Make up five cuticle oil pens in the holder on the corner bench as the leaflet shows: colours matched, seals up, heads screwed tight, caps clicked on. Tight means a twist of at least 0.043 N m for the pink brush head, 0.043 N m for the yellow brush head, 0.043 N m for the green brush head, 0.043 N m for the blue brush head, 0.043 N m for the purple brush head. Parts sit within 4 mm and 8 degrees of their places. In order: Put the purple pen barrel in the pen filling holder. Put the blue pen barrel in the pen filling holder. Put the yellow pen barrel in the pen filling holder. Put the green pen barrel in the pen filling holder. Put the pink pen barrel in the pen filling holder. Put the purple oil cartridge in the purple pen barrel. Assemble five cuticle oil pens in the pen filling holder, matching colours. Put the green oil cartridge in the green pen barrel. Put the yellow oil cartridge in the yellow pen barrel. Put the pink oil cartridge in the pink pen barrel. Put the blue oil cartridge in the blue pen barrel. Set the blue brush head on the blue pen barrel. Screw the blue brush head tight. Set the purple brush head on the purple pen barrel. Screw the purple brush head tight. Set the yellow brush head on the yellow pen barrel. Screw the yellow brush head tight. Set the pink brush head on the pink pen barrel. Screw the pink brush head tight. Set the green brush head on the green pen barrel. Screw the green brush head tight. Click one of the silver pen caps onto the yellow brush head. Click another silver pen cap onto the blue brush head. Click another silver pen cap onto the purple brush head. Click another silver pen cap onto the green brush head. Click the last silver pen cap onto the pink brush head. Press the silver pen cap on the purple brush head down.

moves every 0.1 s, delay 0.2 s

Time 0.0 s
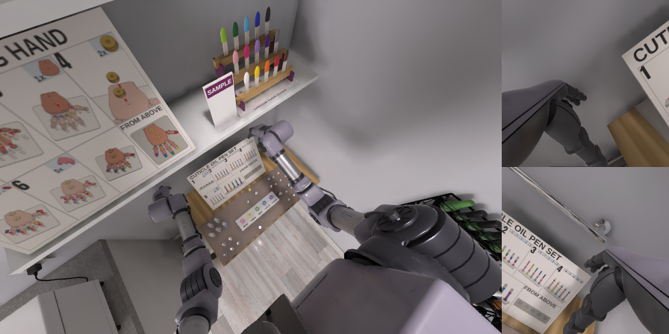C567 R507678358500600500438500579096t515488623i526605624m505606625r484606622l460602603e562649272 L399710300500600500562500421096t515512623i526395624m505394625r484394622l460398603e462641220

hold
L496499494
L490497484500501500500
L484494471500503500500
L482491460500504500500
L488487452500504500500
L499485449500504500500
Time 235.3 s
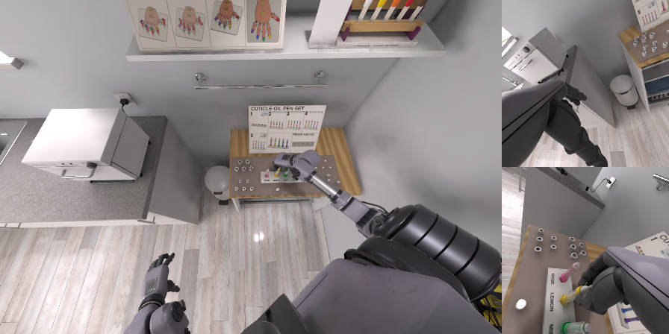C567 R537708337500600498421501562010t515531624i521557625m505556625r488543555l472541551e600643257 L427681222500600500541500409096t515512623i526395624m505394625r484394622l460398603e491643141

R498501500501562499500
R498501501501561498500
R499501500501562499500
R499501500500562499500
R500501500500562499500
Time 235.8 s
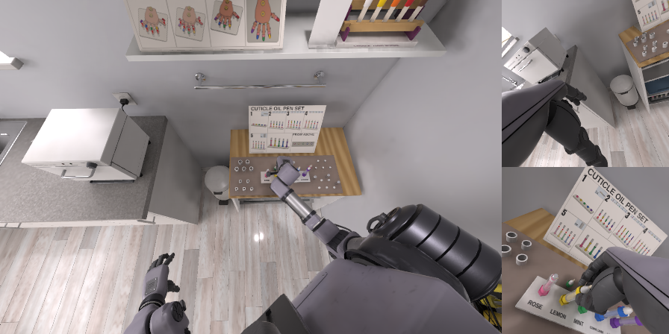C567 R537708337499600499520501598010t515531624i521557625m505556625r488543555l472541551e574651243 L427681222500600500541500409096t515512623i526395624m505394625r484394622l460398603e491643142

R499501500500562499500t502514496i499490497m500497499
R499501500499554498500t501506499i500496499m500499500
R499500500499545499500t500499500i500500499m500501500
R500500500499528499500i500501500
Ri500501500
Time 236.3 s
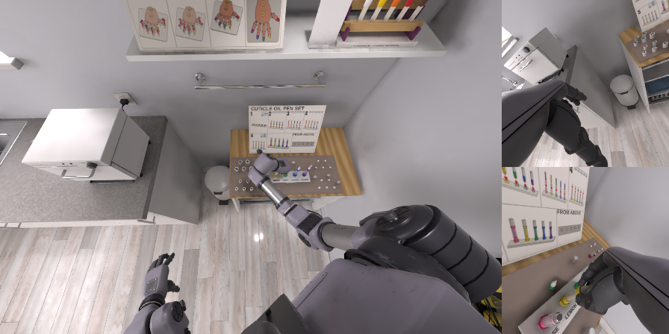C567 R537708338499600501596501528011t514531624i521557626m505556625r488543555l472541551e552650259 L427681222500600500541500409096t515512623i526395624m505394625r484394622l460398603e491643141

Rt501500500i500501500m500501500
Rt501498500i500502500m500503500
Rt501494500i501508500m500508500r500499502l500499502
Rt500495500i501508500m500508500r500499505l501498505
R500500500500497500500t500498500r500499505l501498506
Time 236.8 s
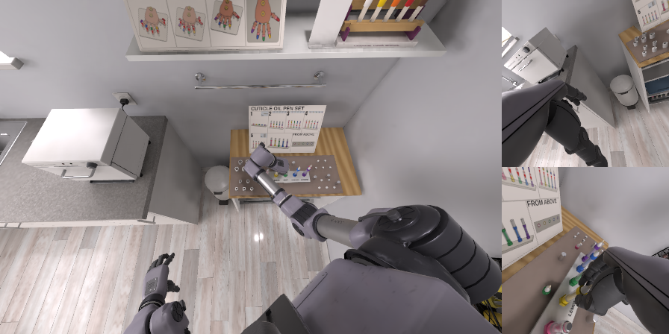C567 R537708338500600500600500504015t515529624i522559625m505559625r488543555l472541551e548649265 L427681222500600500541500409096t515512623i526395624m505394625r484394622l460398603e491643141

R500500500500483500500t500502500i500502500r500499505l500498505
R500501499500467500500t500503500r500499505l500499503
R500501498500452500500r500499504l500500502
R500501498500443500500r500499503
R500500499500439500500r500499502l500500501
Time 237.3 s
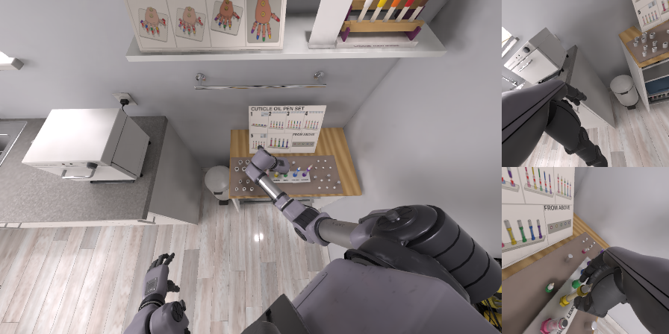C567 R536712340500600500596500527026t515526624i522567625m505566625r488541563l473538558e550654262 L425685224500600500540500409096t515512623i526395624m505394625r484394622l460398603e489647144

R501500499501438500500
R501499499501439501500
R501500499500438501500
R500499500500438501500
R500499500501439502500
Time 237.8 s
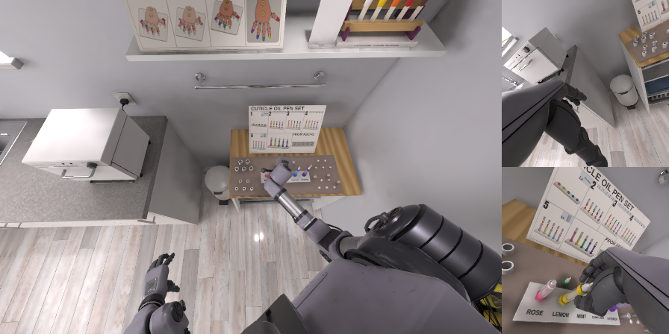C567 R537708337501600499522501598025t515527624i522567625m505566625r489540566l473538559e573651243 L427681222500600500541500409096t515512623i526395624m505394625r484394622l460398603e491643141

R501499500500440502500
R501499500500440501500
R500499501499442501500
R500499501499441501500
R500498501499439501500
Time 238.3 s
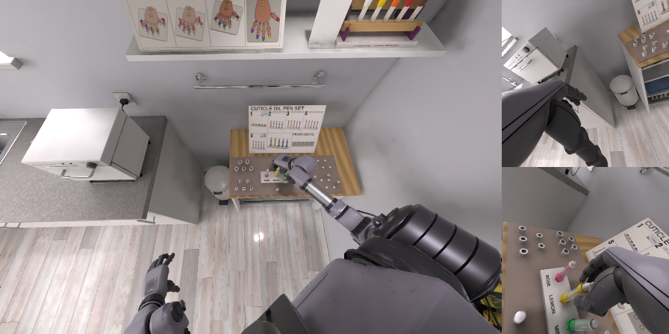C567 R537709337502600500423501564025t515527624i522567625m505566625r489540566l473538559e598643256 L427681222500600500541500409096t515512623i526395624m505394625r484394622l460398603e491643141

R500498501498439501500
R499499501498439501500
R499499501498439501500t500502500i500498500m500499500
R499499500498446501500t500505500i500495500m500495500
R499498500499457500500t500505500i500495500
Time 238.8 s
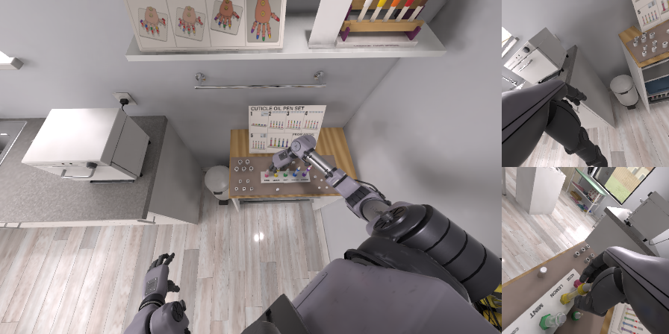C567 R538709338501600501408501460025t515527624i522567625m505566625r489540566l473538559e592639280 L427681222500600500541500409096t515512623i526395624m505394625r484394622l460398603e491643142

R500499499499474499500t500505500i499495500m500495500
R500499499499490499500t500504500i499495500m500495500
Rt500505500i499494500m500495500
R500500500t500501499i500498499m500499499
Rt501508497i500497498m500498498r500500499l500500499
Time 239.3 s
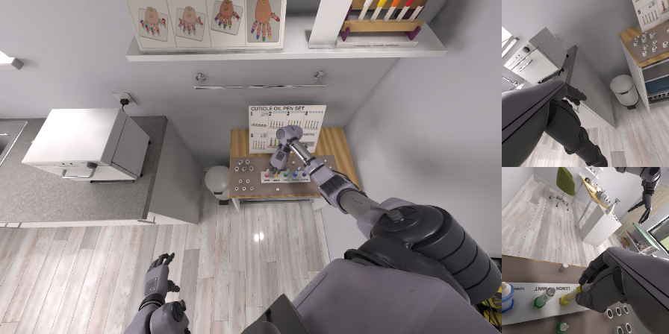C567 R537708337499600500450500414013t515532625i522561626m505560626r489540566l473538559e574640288 L427681222500600500541500409096t515512623i526395624m505394625r484394622l460398603e491643142

Rt501514495i500495497m500496497r500500497l500500497
R500500500500502500500t502517494i499492497m500493497
R500500500500505500500t501515495r500500497
R501500500500516500500r500500497l500500498
R501500500500530500500l500500498
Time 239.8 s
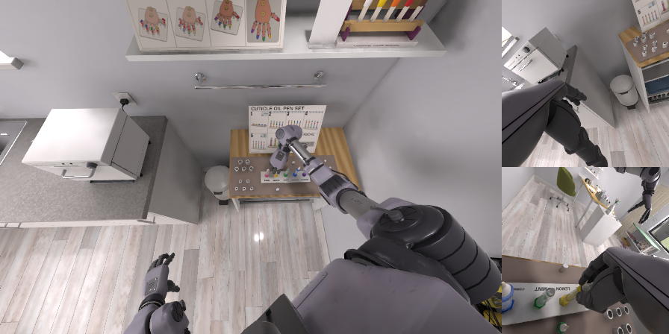C567 R537708337500600500449500414011t515534624i522560625m505559625r489540564l473538557e574640289 L427681222500600500541500409096t515512623i526395624m505394625r484394622l460398603e491643141

R501500500500544500500r500500497l500500498
R500501499500555500500l500501498
R500501499500561501500r500501497l500501498
R500500498501562501500
R499500499501562501500t502515495r500501498l500501498
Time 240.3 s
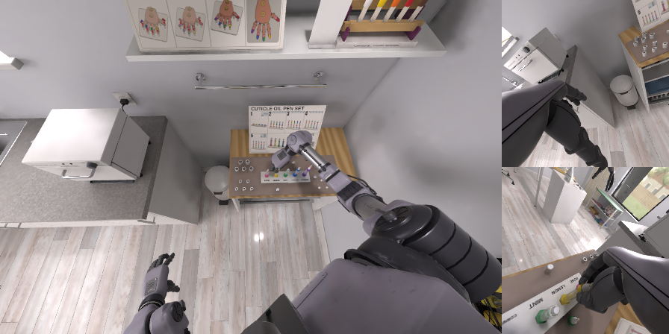C567 R538709338502600500409501459010t515534624i522560625m505559625r489540559l473538554e591639281 L427681222500600500541500409096t515512623i526395624m505394625r484394622l460398603e491643141

R498500499501560501500
R499500500501559501500
R499500499502559501500r500501499l500501499
R499500499502560500500
R498500500501560499500
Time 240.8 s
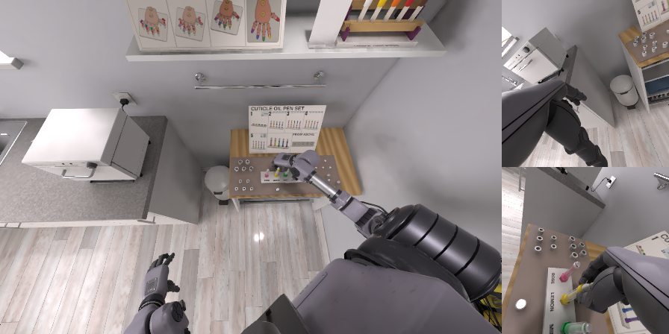C567 R537709337500600498422501562010t515534624i522560625m505559625r488542557l472539552e599643257 L427681222500600500541500409096t515512623i526395624m505394625r484394622l460398603e491643141

R498500501501562499500
R498501500501563499500
R499501500501563499500
R499500501500562498500
R500500501500561498500
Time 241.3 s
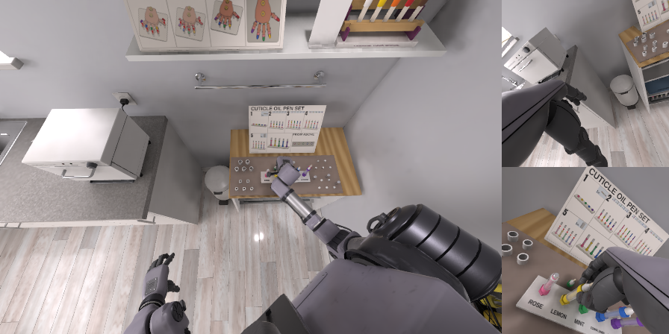C567 R537709337499600499520501598010t515534624i522560625m505559625r488542556l472540551e574651243 L427681222500600500541500409096t515512623i526395624m505394625r484394622l460398603e491643142

R499500500500562499500t503513496m500494498
R500500500500555499500t501506498i500497499m500497499
R500500500499545499500t499500500i500501500m500501500
R500500500499528499500t499500500
R500500500499513499500t500499500i500501500m500501500
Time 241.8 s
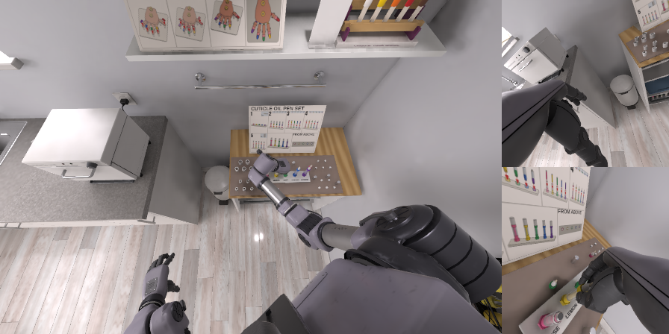C567 R537709338499600501596501528011t515534624i522560625m505559625r488542556l472540551e552651258 L427681222500600500541500409096t515512623i526395624m505394625r484394622l460398603e491643141

R500500499i500501500m500501500
Rt501498500i500502500m500502500
Rt500496500i500505500m500504500
Ri500504500
R500500500500494500500t500498500m500503500r500499503l500499503
